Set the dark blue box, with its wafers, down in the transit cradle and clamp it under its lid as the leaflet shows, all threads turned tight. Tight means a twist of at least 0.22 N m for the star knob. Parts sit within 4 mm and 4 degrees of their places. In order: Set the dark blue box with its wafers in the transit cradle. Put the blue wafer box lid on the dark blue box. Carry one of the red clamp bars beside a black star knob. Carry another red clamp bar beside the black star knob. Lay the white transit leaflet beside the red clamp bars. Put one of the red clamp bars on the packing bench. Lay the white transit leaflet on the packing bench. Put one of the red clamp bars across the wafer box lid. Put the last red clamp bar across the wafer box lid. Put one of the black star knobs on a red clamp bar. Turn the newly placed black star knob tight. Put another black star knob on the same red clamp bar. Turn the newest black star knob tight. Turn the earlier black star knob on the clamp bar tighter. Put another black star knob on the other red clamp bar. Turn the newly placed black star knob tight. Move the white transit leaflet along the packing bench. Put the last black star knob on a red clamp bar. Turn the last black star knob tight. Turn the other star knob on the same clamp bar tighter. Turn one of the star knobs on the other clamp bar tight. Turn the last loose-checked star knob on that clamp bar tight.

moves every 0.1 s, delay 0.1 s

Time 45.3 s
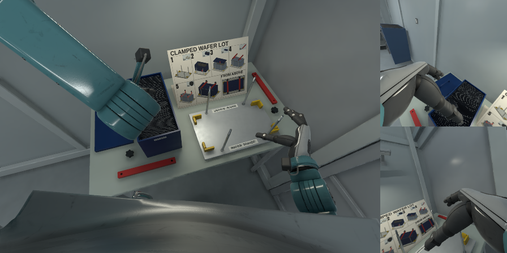C558 R564606318457544579575469558096t515488623i521606624m504606625e577599194 L459581326515568572599491488096t515512623i521394624m504394625e423509306 E504559

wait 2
L500500501501499499500
L499499501502497497500
L499498502502494495500
L499498503503492493500e499498499
L498498505505490491500
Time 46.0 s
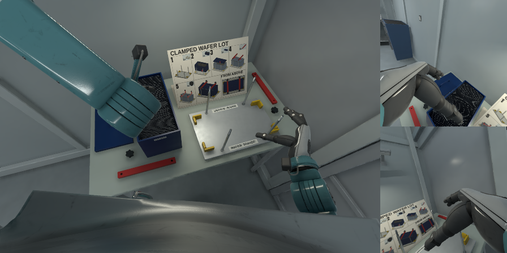C558 R564606318457544579575469558096t515488623i521606624m504606625e577599194 L458580327514565575599485495096t515512623i521394624m504394625e422509306 E504559

L497497505506488489500e497499499
L496496505507485487500e496499499
L496496506508483485500e496500499
L496496507509481484500e495500499
L495496507510479483500e495500499
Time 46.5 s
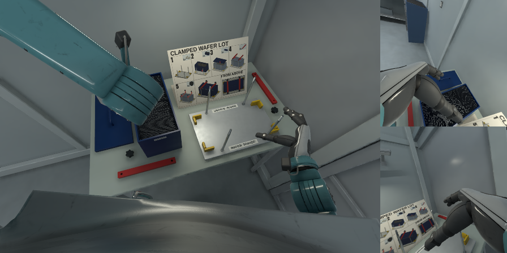C558 R564606318457544579575469558096t515488623i521606624m504606625e577599194 L456578330507553585592463516096t515512623i521394624m504394625e421509305 E504559

L493495506511476481500e494500498
L493495506511474480500e493500498
L493495505512472479500e493500498
L492496504513470478500e492501498
L492496503514468477500e492499497
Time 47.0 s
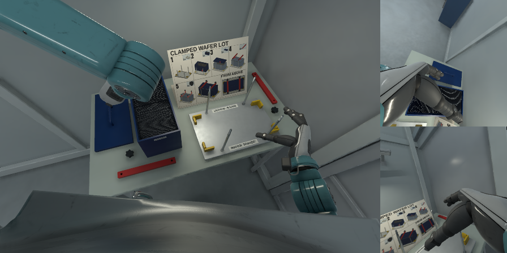C558 R564606318457544579575469558096t515488623i521606624m504606625e577599194 L452574333480536591558429540096t515512623i521394624m504394625e418509304 E504559

L492497503515465476500e493499497
L493497502515463476500e492500497
L494498501515462476500e492501497
L495498499515460476500e491502497
L498498498515458476500e492500497
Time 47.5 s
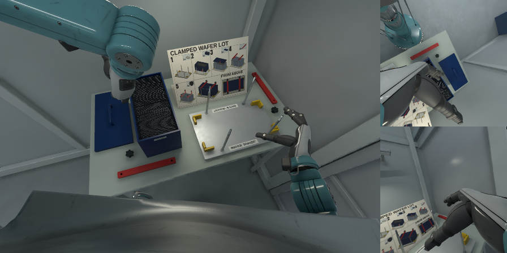C558 R564606318457544579575469558096t515488623i521606624m504606625e577599194 L446573333438530572494406534096t515512623i521394624m504394625e414509303 E504559

L500499498515456476500
L502498499514454476500e491500496
L505498500513454476500
L508497501513453477500e490499495
L510496502511452478500e492500496
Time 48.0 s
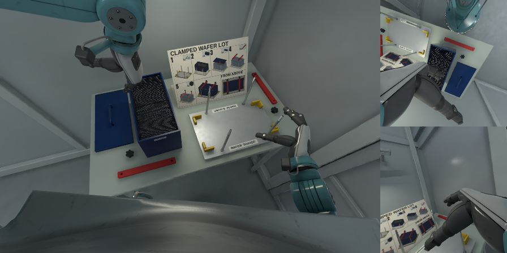C558 R564606318457544579575469558096t515488623i521606624m504606625e577599194 L447573330417554512444421475096t515512623i521394624m504394625e408510300 E504559

L512493504510451478500e491499495
L513492506509451478500e490501495
L514491508507451479500e490501495
L514489510505451479500
L514486512504452480500
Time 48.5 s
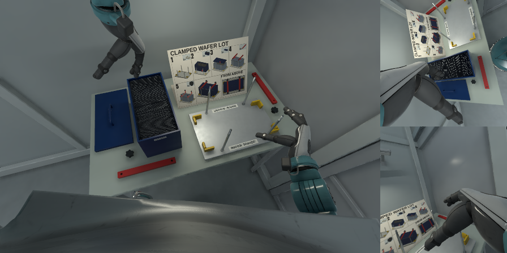C558 R564606318457544579575469558096t515488623i521606624m504606625e577599194 L455570332452580465463445425096t515512623i521394624m504394625e404510299 E504559

L513484515503453481500
L512483517502454481500
L510482518500455481500
L507480519498457482500
L504479520497458483500
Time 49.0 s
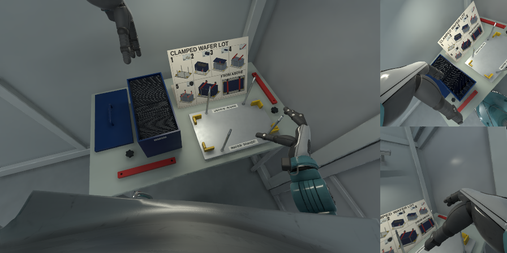C558 R564606318457544579575469558096t515488623i521606624m504606625e577599194 L463561340519587455517452414096t515512623i521394624m504394625e400511296 E504559

L503480520497461483500
L501480519496463484500
L499480518495465485500
L497481517495468485500
L496482516494471486500
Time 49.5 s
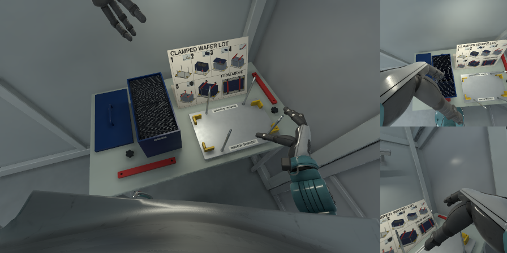C558 R564606318457544579575469558096t515488623i521606624m504606625e577599194 L466550351567571480551436443096t515512623i521394624m504394625e397511294 E504559

L495484515494474487500
L495485513494477489500
L494487511495479490500
L494489510495482491500
L495491508496485492500
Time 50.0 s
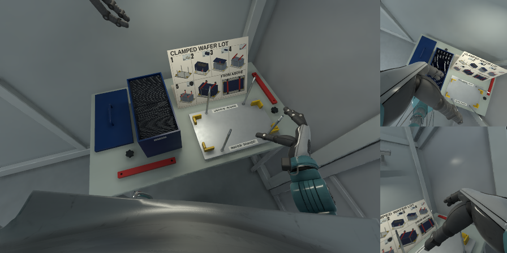C558 R564606318457544579575469558096t515488623i521606624m504606625e577599194 L464541359584554507554420475096t515512623i521394624m504394625e394512292 E504559

L496492507497488494500
L497494505497491495500
L498496503498494497500
L498498502499497498500
hold
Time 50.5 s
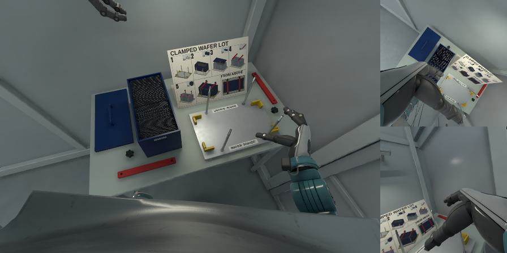C558 R564606318457544579575469558096t515488623i521606624m504606625e577599194 L462537362586546520549414489096t515512623i521394624m504394625e393512291 E504559

L500500500
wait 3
R499499501
R496497504502498498500
R492493508504496496500
R488490512505495494500
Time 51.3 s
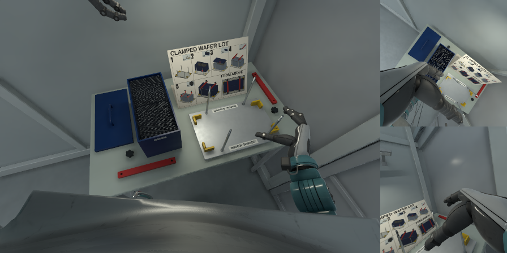C558 R563606318457544579574468559096t515488623i521606624m504606625e577599195 L462537362587546520549413489096t515512623i521394624m504394625e393512291 E504559

R484487515507493492500
R480482518510492489500
R476478520512491487500e498510524
R471475522514489485500e499510528
R467471523516488483500e501509533
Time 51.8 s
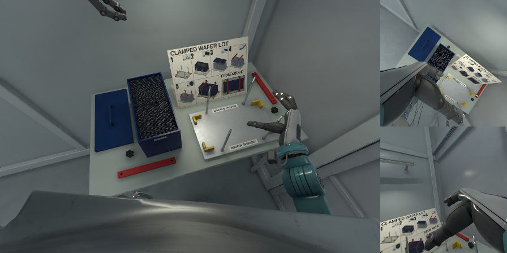C558 R552596328453539579557444561096t515488623i521606624m504606625e578604207 L462537362586546520549413489096t515512623i521394624m504394625e393512291 E504559

R464467522519488481500
R461463521521488478500
R457460519524488476500
R454459516527489475500
R452458512530489473500
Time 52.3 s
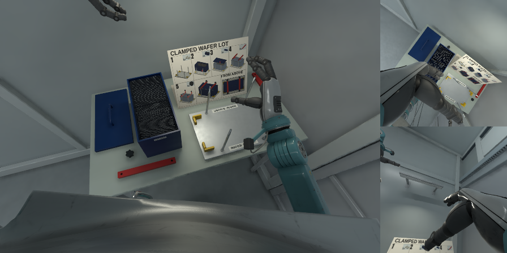C558 R531577339449526582516409539096t515488623i521606624m504606625e578607229 L462537362586546520549413489096t515512623i521394624m504394625e393512291 E504559

R450457507532490471500e506494552
R450458503535490471500e508489555
R451460499538491471500e506485555
R451464495540492470500
R452468491542492470500
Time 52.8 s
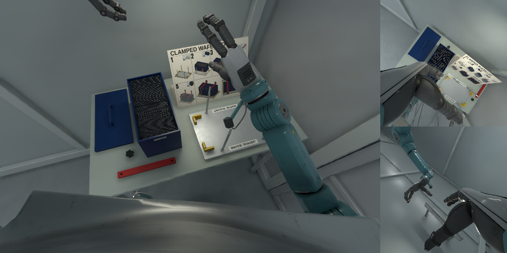C558 R507556341443504582469406483096t515488623i521606624m504606625e579603252 L462537362586546520549413489096t515512623i521394624m504394625e393512291 E504559

R455473489544492470500e505470553
R459479488545492471500e506464551
R464485488546492472500e506460547
R469490488546491473500e504457543
R476495491546491474500e504454539
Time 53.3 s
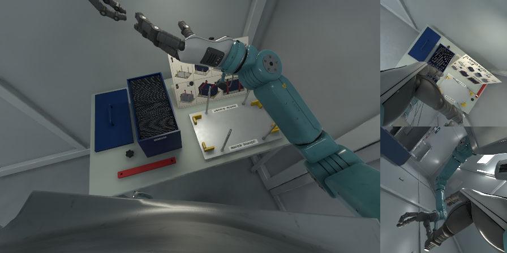C558 R482542334426473561441483421096t515488623i521606624m504606625e581583283 L462537362586546520549413489096t515512623i521394624m504394625e393512291 E504559

R482499494545491474500e504452535
R489502497543490475500e503451530
R495503501540489475500e502450526
R502503505538489476500e502449521
R507502508536489476500e502450516
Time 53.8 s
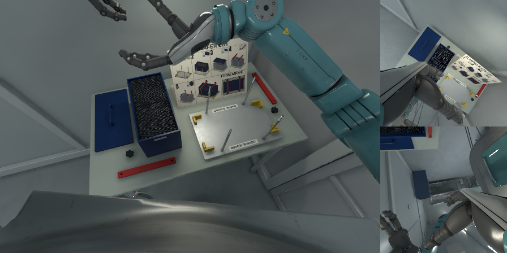C558 R475542330405477523467567434096t515488623i521606624m504606625e582557297 L462537362586546520549413489096t515512623i521394624m504394625e393512291 E504559

R512500511533489477500e501451512
R516499513530489478500e501454508
R519497514526490479500e500458505
R521494514523492480500e501459502
R522492514520493481500e500463500
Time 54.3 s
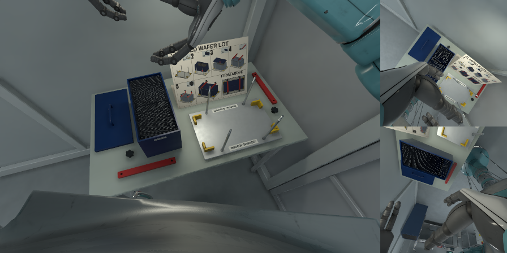C558 R482543336401510499510597480096t515488623i521606624m504606625e583534301 L462537362587546520549413488096t515512623i521394624m504394625e393512291 E504559

R522491513518493482500e500466498
R520490511515494484500e500471497
R519490510512495487500e500477498
R517491508509496489500e501481496
R514492506507497491500
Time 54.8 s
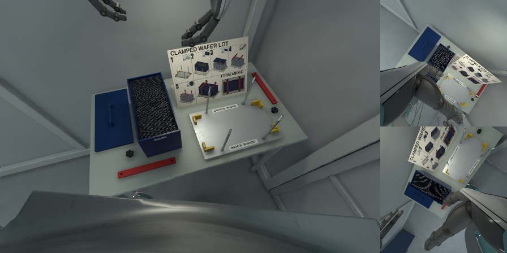C558 R494539342408538495538592511096t515488623i521606624m504606625e583520300 L462537362587546520549413489096t515512623i521394624m504394625e393512291 E504559

R510494504505498493500
R506496502503499496500
R503498501502500498500
hold
hold
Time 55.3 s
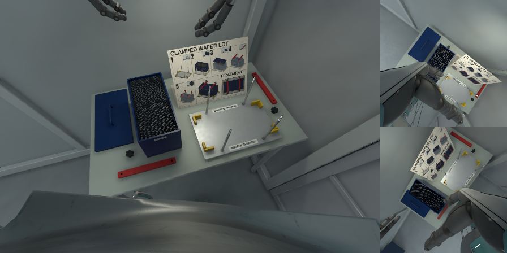C558 R498537343412547496545587518096t515488623i521606624m504606625e583517299 L462537362587546520549413489096t515512623i521394624m504394625e393512291 E504559

hold
B500500506
B500500521
B500500538
B500500550
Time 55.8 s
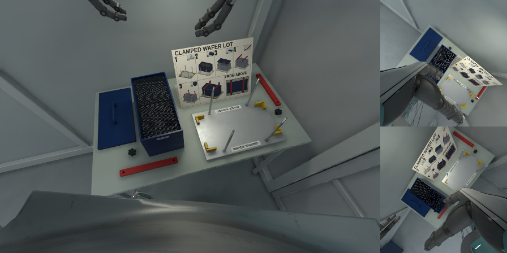C558 R498537344412546496545587518096t515488623i521606624m504606625e584517298 L462537362586546520549414489096t515512623i521394624m504394625e394512293 E504559

B500500553
B500500546
B500500531
B500500513
hold
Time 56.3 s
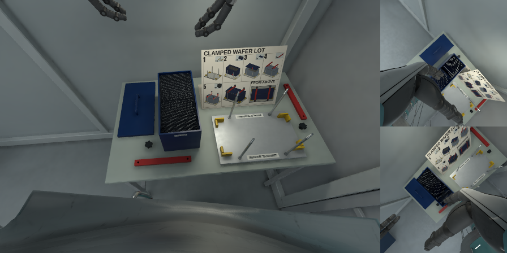C558 R498537343412547496545587518096t515488623i521606624m504606625e583517299 L462537362587546520549413488096t515512623i521394624m504394625e394512292 E504559

hold
hold
hold
hold
Lt507496501i500497499m500499500
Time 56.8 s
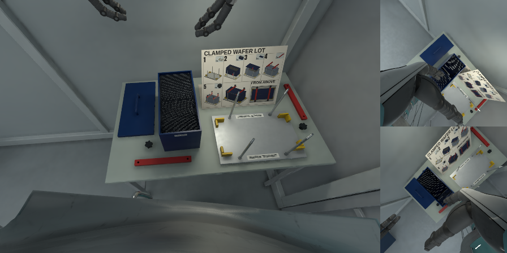C558 R498537343412547496545587518096t515488623i521606624m504606625e583517299 L462537362587546520549413489096t515512623i521394624m504394625e393512291 E504559

Lt537473501i501491496m500491499
Lt558443487i503475486m500478495
Lt551418467i505469479m500461482
Lt511411453i505470475m500464479
Lt486437463i503484485m500480487
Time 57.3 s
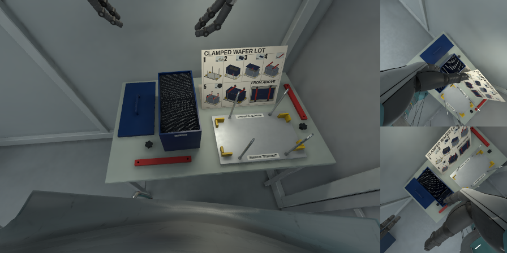C558 R498537343412547496545587518096t515488623i521606624m504606625e583517299 L462537362587546520549413489057t580432595i526363605m504356611e393512291 E504559

Lt479467480m500490491
Li500497496
Lt492495498i500499498
Rt507504501i500503499m500501500
Rt537527501i501509496m500509499 Li500500499
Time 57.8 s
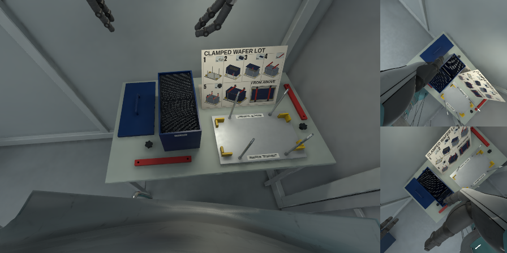C558 R498537343412547496545587518096t516489623i521606624m504606625e583517299 L462537362587546520549413489030t557398575i526359600m504347602e393512291 E504559

Rt558557487i503525486m500522495 Li500499499
Rt551582467i505530479m500539482 Lt499499499i500499499
Rt512589453i505530475m500536479
Rt486563463i503516484 Lt500499499i500498498
Rt479533481m500510491 Li500498497
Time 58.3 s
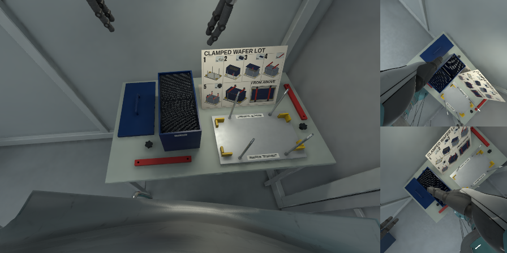C558 R498537343412547496545587518046t578582586i526637604m504648608e583517299 L462537362587546520549413489029t555396575i526359600m504347602e393512291 E504559

Rt486512494 Li500499498
Rt492505498
R500501500 L500502500t501500500i500499499
R500505500t497502499e500507501 L500505500i500499499e500511503
R500510501e500513503 L500510500e500520505
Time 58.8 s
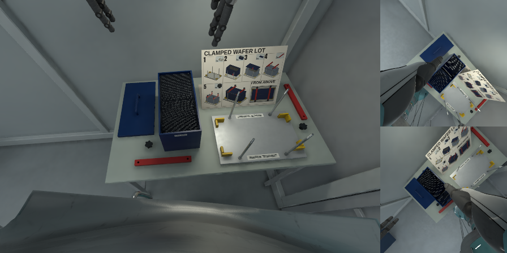C558 R498537343412547496545587518029t556603575i526640601m504654602e583517299 L462538362587546520549413488029t557396574i526359601m504347602e393512291 E504559

R500515501e500519504 L500516501i500498498e499526506
R500518501t500500499e501521504 L500518501t499500500i501498497e499527506
R500523500t501500500e502525504 L500523500i500499498e499531506
R500527500t499500500e502528505 L500527501e498535506
R500524501e502525505 L500525501i500500499e499531505
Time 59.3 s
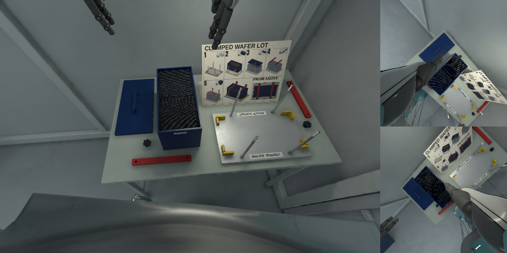C558 R498539341412547496545587518028t556604574i526640601m504654602e583520299 L462539360586546520549414489028t556396574i526360601m504347602e392519292 E504559

R500523500t499500500i500503496e502524505 L500522500i500500499e499528505
R500523500e502525505 L500523500e499529505
R500521500e501523505 L500522500499500500500i501495494e499527506
R500519501499500500500e501521505 L500519501e499524505
R500520500e501522505 L500520500i501495494e498525505
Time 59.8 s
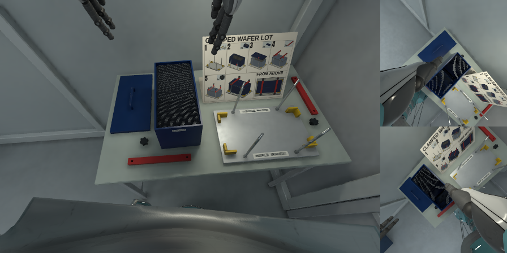C558 R497539338412547496545587518028t555604574i526640601m504654602e584521298 L461540357586546520549413489028t556396574i526360601m504347602e391522291 E504559

R500522500e502524506 L500522500e498527505
R500523500e503525506 L500523500e498529505
R500524501e502526506 L500524501e498529506
R500522501e502525506 L500522501e499527506
R500520500e502523506 L501520500e499525505
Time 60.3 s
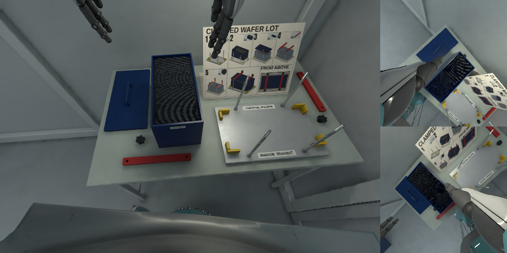C558 R497540335412547496545587518028t555604574i526640601m504654602e585521297 L461540353586546520549413489028t556396574i527359601m504347602e390524290 E504559

R500519500e502521506 L501519500e499524505
R500519500e502521506 L500519500e499524505
R500519500e502521506 L500519500e498524505
R500519500e502523507 L500520500e498525505
R500522500e502525507 L500522500e498528506
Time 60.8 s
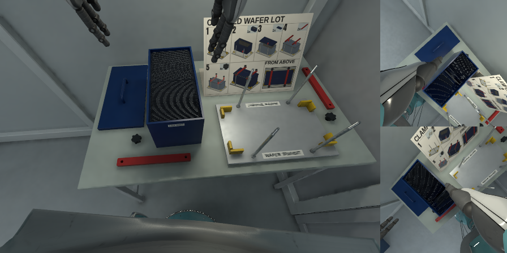C558 R497539330412547496545587518028t555604574i526640601m504654602e586523296 L461540348586546520549413489028t556396574i527359601m504347602e389527288 E504559

R500520500e502523507 L500520500e499526506
R500519500e502522507 L500518500e499524506
R500520499e502523507 L500520500e498526506
R500521500e502524508 L500521500e498527506
R500521500e502525508 L500522499e498528507
